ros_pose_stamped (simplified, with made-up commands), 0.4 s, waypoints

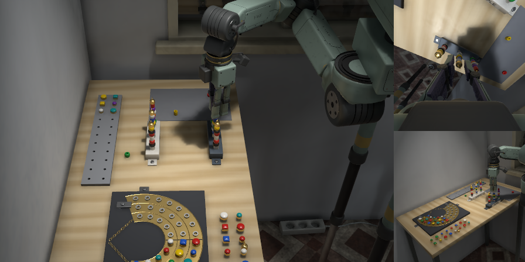R 551 -85 923, 0 0 -100, 44 -90 0, 22. Camera 652 953 1731, -4 -76 -65, -100 3 2
pose: {position: {x: 0.5508, y: -0.0851, z: 0.9226}, orientation: {x: -0.974, y: -0.225, z: 0.001, w: 0.001}}
gripper: {position: 0.0216}

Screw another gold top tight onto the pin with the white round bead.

pose: {position: {x: 0.5506, y: -0.0848, z: 0.9225}, orientation: {x: -0.959, y: -0.284, z: 0.001, w: 0.002}}
gripper: {position: 0.0006}
